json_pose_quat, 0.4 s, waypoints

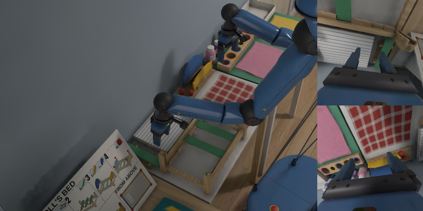R 532 -18 187, 0 0 -100, 0 100 0, 94. L 480 497 112, 14 3 -99, -18 98 0, 56. Base. Camera -254 1136 1312, 52 -46 -72, -72 -68 -9
{"right": {"position": [0.532, -0.018, 0.187], "rotation": [0.000, 0.000, -1.000, 0.000], "gripper": 0.094}, "left": {"position": [0.480, 0.497, 0.112], "rotation": [0.071, -0.089, 0.993, 0.007], "gripper": 0.056}, "base": [0.000, 0.000, 0.000]}

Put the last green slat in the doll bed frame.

{"right": {"position": [0.531, -0.018, 0.187]}, "left": {"position": [0.505, 0.569, 0.118], "rotation": [0.086, -0.089, 0.992, 0.009]}}
